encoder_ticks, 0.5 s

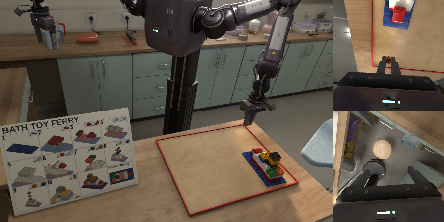R joints -34 140 25 90 -68 40 124, 512 -370 361, 0 0 -100, 0 -100 0, 110. L joints 48 134 -109 127 -33 -3 -46, 71 494 113, 0 0 -100, 85 -53 0, 14. Torso joints 850. Base. Camera 1053 685 779, -68 -46 -57, -60 79 8
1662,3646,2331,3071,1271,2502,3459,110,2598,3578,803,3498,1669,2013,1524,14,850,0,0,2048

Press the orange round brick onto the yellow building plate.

1663,3645,2331,3072,1271,2502,3459,110,2575,3483,995,3279,1533,2181,1498,8,850,0,0,2048
